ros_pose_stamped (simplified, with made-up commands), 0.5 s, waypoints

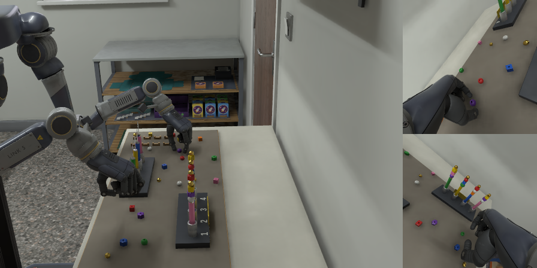R 423 -318 890, 0 0 -100, 100 1 0, 14, tips 17 26 106, 17 68 108, 7 44 74, -10 40 66, -21 39 59. L 538 187 784, 0 0 -100, -87 50 0, 16, tips 15 -25 125, 16 -68 126, 6 -43 74, -10 -40 66, -21 -39 60. Base. Camera 631 -1271 1462, -1 92 -39, 100 0 -3
right_pose: {position: {x: 0.4232, y: -0.3181, z: 0.8903}, orientation: {x: -0.705, y: -0.710, z: -0.001, w: 0.001}}
right_gripper: {position: 0.0144}
right_thumb: {thumb_x: 0.0175, thumb_y: 0.0264, thumb_z: 0.1064}
right_index: {index_x: 0.0172, index_y: 0.0680, index_z: 0.1080}
right_middle: {middle_x: 0.0065, middle_y: 0.0436, middle_z: 0.0738}
right_ring: {ring_x: -0.0099, ring_y: 0.0401, ring_z: 0.0658}
right_little: {little_x: -0.0214, little_y: 0.0388, little_z: 0.0592}
left_pose: {position: {x: 0.5379, y: 0.1874, z: 0.7842}, orientation: {x: 0.500, y: -0.866, z: 0.001, w: 0.001}}
left_gripper: {position: 0.0156}
left_thumb: {thumb_x: 0.0149, thumb_y: -0.0251, thumb_z: 0.1247}
left_index: {index_x: 0.0155, index_y: -0.0679, index_z: 0.1256}
left_middle: {middle_x: 0.0062, middle_y: -0.0434, middle_z: 0.0744}
left_ring: {ring_x: -0.0098, ring_y: -0.0405, ring_z: 0.0660}
left_little: {little_x: -0.0214, little_y: -0.0391, little_z: 0.0600}
base: {forward: 0.0000, left: 0.0000, turn_left: 0.000}

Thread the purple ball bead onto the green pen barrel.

right_pose: {position: {x: 0.4234, y: -0.3180, z: 0.8902}, orientation: {x: -0.705, y: -0.710, z: -0.001, w: 0.002}}
right_thumb: {thumb_x: 0.0175, thumb_y: 0.0265, thumb_z: 0.1064}
right_middle: {middle_x: 0.0065, middle_y: 0.0437, middle_z: 0.0734}
right_ring: {ring_x: -0.0099, ring_y: 0.0400, ring_z: 0.0658}
right_little: {little_x: -0.0211, little_y: 0.0388, little_z: 0.0592}
left_pose: {position: {x: 0.5378, y: 0.1875, z: 0.7839}, orientation: {x: 0.501, y: -0.866, z: 0.001, w: 0.001}}
left_gripper: {position: 0.0016}
left_thumb: {thumb_x: 0.0150, thumb_y: -0.0352, thumb_z: 0.1247}
left_index: {index_x: 0.0154, index_y: -0.0582, index_z: 0.1260}
left_middle: {middle_x: 0.0061, middle_y: -0.0432, middle_z: 0.0747}
left_ring: {ring_x: -0.0106, ring_y: -0.0405, ring_z: 0.0659}
left_little: {little_x: -0.0210, little_y: -0.0384, little_z: 0.0596}
base: {forward: -0.0002, left: 0.0002, turn_left: 0.000}
